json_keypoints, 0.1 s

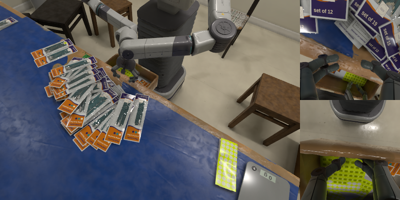R 430 -27 665, 0 0 -100, -17 99 0, 21, tips 0 -19 146, 12 18 147, -12 19 147. L 596 103 787, 16 -6 -99, 41 -91 12, 46, tips 0 32 130, 12 -31 130, -12 -31 131. Camera 1006 507 1474, -47 -27 -84, -57 82 5
{"right": {"points": [430.0, -27.8, 785.1, 433.4, -47.4, 665.0, 426.3, -7.2, 665.2], "thumb": [0.0, -19.4, 145.9], "index": [11.5, 18.4, 146.8], "middle": [-11.5, 18.6, 146.9]}, "left": {"points": [577.5, 110.5, 904.9, 610.0, 73.1, 790.6, 582.9, 133.3, 782.6], "thumb": [0.0, 32.1, 129.8], "index": [11.5, -31.4, 130.3], "middle": [-11.5, -31.3, 131.2]}}

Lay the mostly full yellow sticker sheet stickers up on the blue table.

{"right": {"points": [406.7, -28.0, 784.8, 410.2, -47.9, 664.8, 403.0, -7.7, 664.8], "index": [11.5, 18.8, 146.8], "middle": [-11.5, 18.7, 146.8]}, "left": {"points": [572.8, 108.8, 912.4, 605.3, 71.4, 798.1, 578.1, 131.7, 790.1], "thumb": [0.0, 32.5, 129.5], "index": [11.5, -30.9, 130.4], "middle": [-11.5, -31.6, 130.7]}}
